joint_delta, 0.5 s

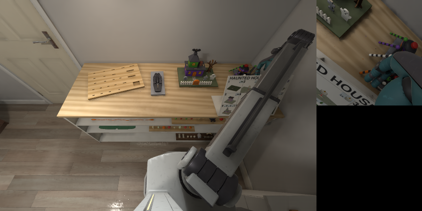R joints 43 102 281 5 -96 -43, 596 -490 264, -49 -1 -87, 87 2 -49, 55, tips 15 13 122, 24 82 123, 6 83 123, -9 31 79, -18 32 70. Torso joints 613. Base. Head 0 57. Camera 24 169 800, 54 0 -84, 0 -100 0

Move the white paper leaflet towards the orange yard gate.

R503492494500508496494t500504500i500495500m500496500r500499500l501500501
